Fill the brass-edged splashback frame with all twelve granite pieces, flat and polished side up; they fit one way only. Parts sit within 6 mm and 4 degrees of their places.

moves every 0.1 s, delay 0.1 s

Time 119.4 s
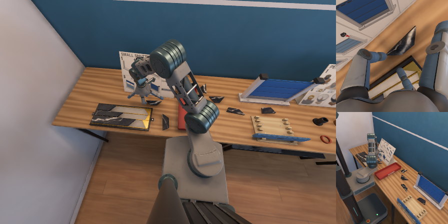C563 R461674369499600500495500400046t500468657i624500638m500532657r376500638e502559333 E506563

R521502499500499499500
R509500499
R502500500
hold
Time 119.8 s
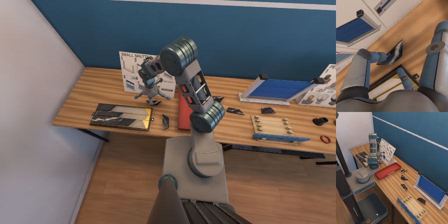C563 R469674368500600500496500400046t500468657i624500638m500532657r376500638e506558333 E506563

hold
R500501500
R500504499
R500511499
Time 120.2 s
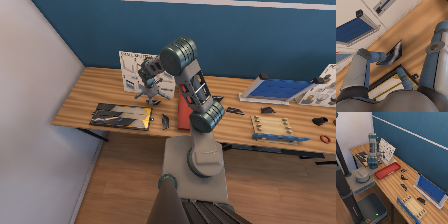C563 R469675368500600500496500400046t500468657i624500638m500532657r376500638e506559333 E506563

R501517499
R501520500
R501519500
R500514500
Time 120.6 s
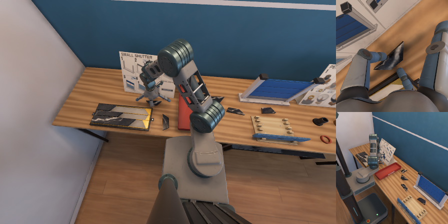C563 R469683368500600500496500400046t500468657i624500638m500532657r376500638e503563336 E506563

R500507500
R500502500500500501500
hold
R500500500
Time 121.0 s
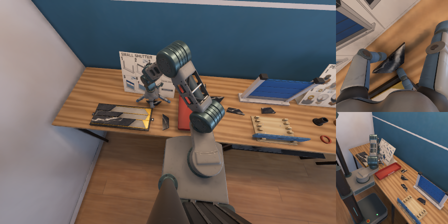C563 R469685368500600500496500400046t500468657i624500638m500532657r376500638e502564337 E506563

Rt500504500m500495500
R500500500
Rt500504500m500495500
Rt500504500m500495500
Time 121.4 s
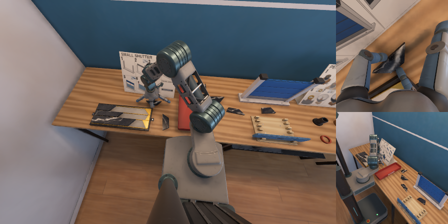C563 R469685368500600500496500400037t500472657i624500638m500528658r376500638e502564337 E506563

Rt500504500m500498500
Rt500502499m500496498
Rt500504498i498500502m500492496r502500502
Rt500507496i494500506m500487494r506500505
Rt500507497i493500506m500488495r507500506
Ri492500506r507500506
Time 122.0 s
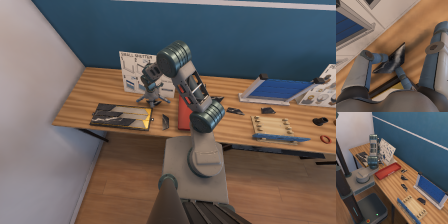C563 R469685368500600500496500400034t500473657i620500642m500526657r380500642e502564337 E506563

Ri493500505r507500505
Ri493500505r507500505
Ri493500505r507500505
Rt500505498i495500503m500491497
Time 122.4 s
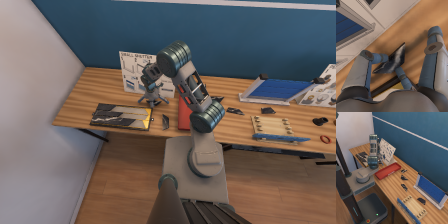C563 R469685368500600500496500400034t500473657i612500648m500526657r388500648e502564337 E506563

Rt500502499i501500499m500497499r499500499
Rt500499500i505500497m500501500r496500497
Rt500497500m500503500
Rt500495500m500505500
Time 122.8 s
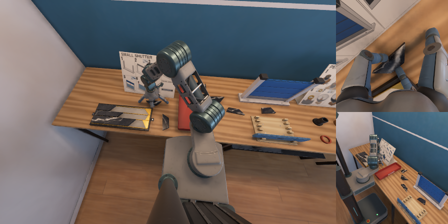C563 R469685368500600500496500400037t500472657i612500648m500528657r388500648e502564337 E506563

Rt500494500i505500495m500507500r494500495
Rm500505500r492500493
Ri508500493r492500493
Ri505500495r494500495
